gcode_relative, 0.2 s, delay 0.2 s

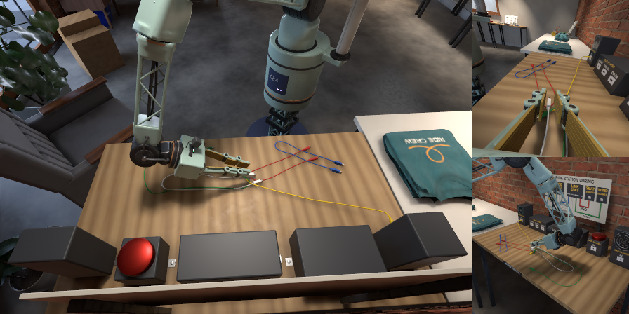R 659 267 70, -69 57 -45, 63 77 0, 21. Camera 983 574 770, -40 -42 -82, -71 70 -1

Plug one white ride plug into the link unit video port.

G91 G1 X-0.6 Y0.6 Z-2.6
